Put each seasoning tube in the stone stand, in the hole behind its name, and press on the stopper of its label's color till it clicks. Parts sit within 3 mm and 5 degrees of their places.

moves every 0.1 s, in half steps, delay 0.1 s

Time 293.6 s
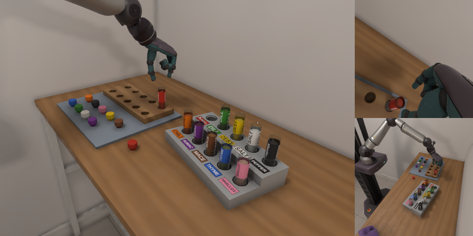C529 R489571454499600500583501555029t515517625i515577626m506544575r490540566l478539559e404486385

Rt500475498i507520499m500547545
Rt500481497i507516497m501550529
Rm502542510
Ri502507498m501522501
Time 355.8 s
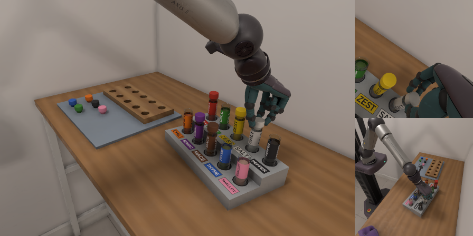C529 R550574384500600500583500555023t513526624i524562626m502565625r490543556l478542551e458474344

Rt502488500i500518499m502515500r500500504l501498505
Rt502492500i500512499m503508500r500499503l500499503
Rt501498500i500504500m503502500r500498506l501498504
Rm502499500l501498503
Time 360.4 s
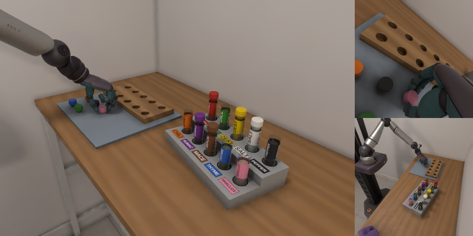C529 R437600451500600500583500555024t515527625i524566626m506566626r490540566l478539559e367495381

Rt501511496i499495498m500495497r500500499
Rt502522492i498490496m500490495r500500497l501501498
Rt503529489i498486495m499486494
Rt502527490r500500497l501501497
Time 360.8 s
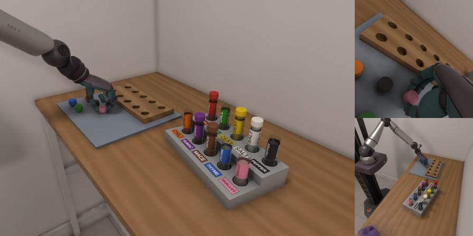C529 R437600451500600500584500555020t516530624i524564625m506565625r490541564l479539558e367496381

Rr500500497
Rr500500497l500500498
Rr500500497l500500498
hold
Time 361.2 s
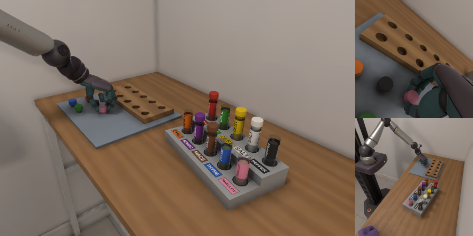C529 R437600451500600500584500555019t516530624i524564625m505564625r490541561l479540556e367496381

R501498497r500501497l500501498
hold
R503498496r500501498l500501498
hold
Rr499501498l500501498
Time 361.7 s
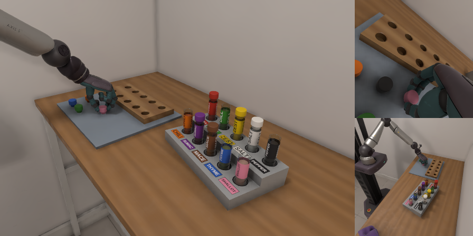C529 R437600451500600500583500555019t516530624i524564625m505564625r490541557l479541552e368495381

hold
hold
R513480486
R530462471
R556446448
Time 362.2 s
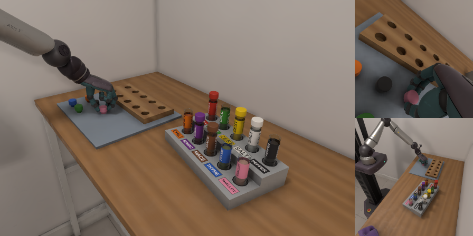C529 R438599450500600500583500555019t516530624i524564625m505564625r490542556l478542551e369493380

R578444428
R592446416
R598450411
R599454408
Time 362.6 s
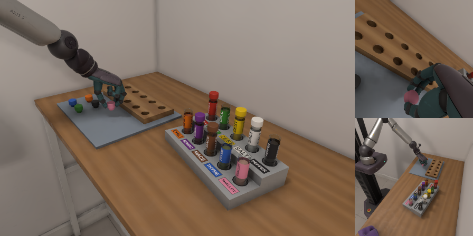C529 R451590439500600500584500555019t516530624i524564625m505564625r490542556l478542551e381479375

R601456407
R601458407
R601460407
R601462407
